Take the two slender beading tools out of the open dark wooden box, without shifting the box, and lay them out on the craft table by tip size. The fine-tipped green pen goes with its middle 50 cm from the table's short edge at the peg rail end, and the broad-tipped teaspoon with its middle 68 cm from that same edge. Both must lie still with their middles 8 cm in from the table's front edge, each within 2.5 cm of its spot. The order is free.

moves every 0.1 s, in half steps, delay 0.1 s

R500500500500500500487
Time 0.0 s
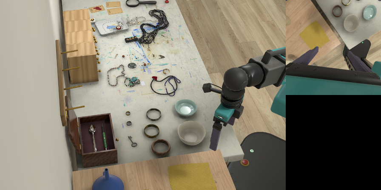C546 R570784477500600500556500583128e589722491

R493502503
R481506507500502500474
R459514513500506500500
R435522521500510500488
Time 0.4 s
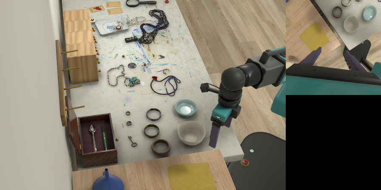C546 R568785478500600500557500582102e587723492

R416526530500516502500
R405530532498520502487
R403532534498522502500
R401534533499524504487
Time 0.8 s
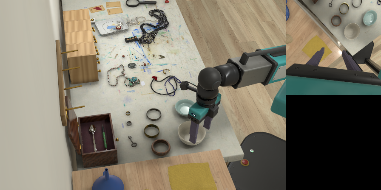C546 R549791484500600499567501574077e572727496

R400534535499526504500
R398532535499526504487
R398532535499528504500
R401532533499528504487
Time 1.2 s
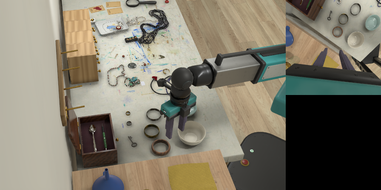C546 R527799491498600499580502560051e553733502

R401532533499528504500
R400532535499528504488
R400534535499528504500
R401532533497526504500
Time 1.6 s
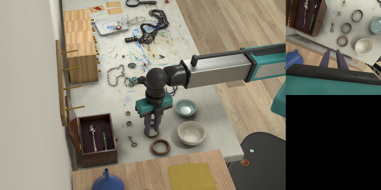C546 R508805498496600499590504544026e534739508

R400532535497524504500
R399534533499522504500
R401532533500518502500
R401532533500516502500
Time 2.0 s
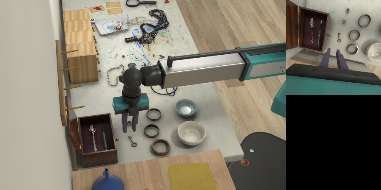C546 R484813506494600499597506525026e514745514

R409530533500510502500
R420526528
R439520522
R461512513
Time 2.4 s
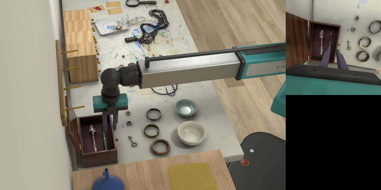C546 R465819513494600499598506519026e495751519

R483506507
hold
hold
R500498500
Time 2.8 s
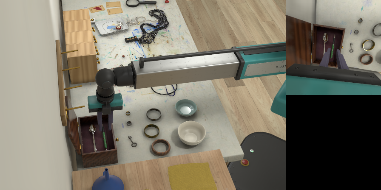C546 R462821514494600499598506519026e490752521

hold
hold
R498508500
R498520500
R496536499
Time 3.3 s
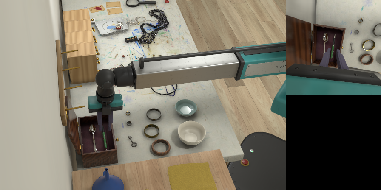C546 R461822514494600499598507519026e490753521

R496546499
R496546499
R498538500500502502500
R500526500
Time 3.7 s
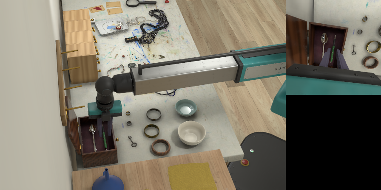C546 R461831514493600499598507519026e490760520

R500516500
hold
hold
R500500500500500500481
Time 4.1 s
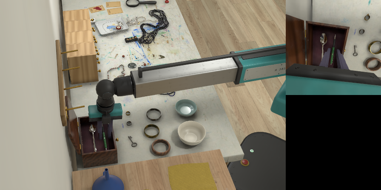C546 R461834514493600499598507518026e490764520

hold
hold
hold
hold
hold
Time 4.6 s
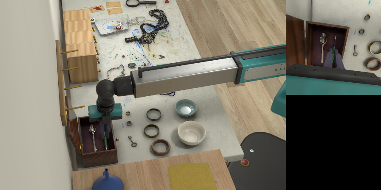C546 R461834514493600499598507518009e490764520

R500496502500500500497
R500486502
R502474500
R502456500
R504444501
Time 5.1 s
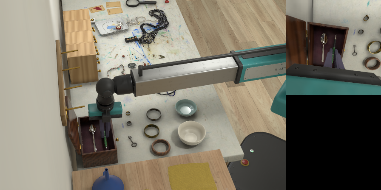C546 R461831514493600499598507518009e490761521

R502450500
R502468500
R502486500
hold
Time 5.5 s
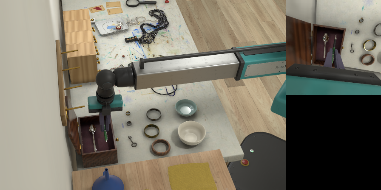C546 R461821514493600499598507518009e491753521

hold
hold
R506498509
R519496522
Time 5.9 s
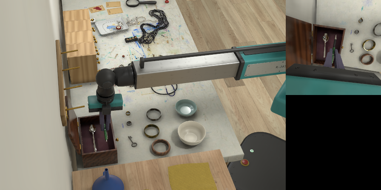C546 R461821514493600499598507518009e491752521

R538490539
R553488556
R565488568
R572492578500500498500
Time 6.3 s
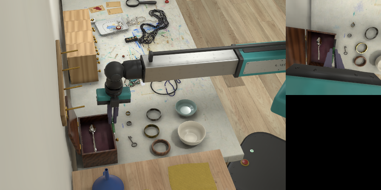C546 R470819524492600499598508518009e498751528

R575494580
R575498580
R576500578501500496500
R575502580
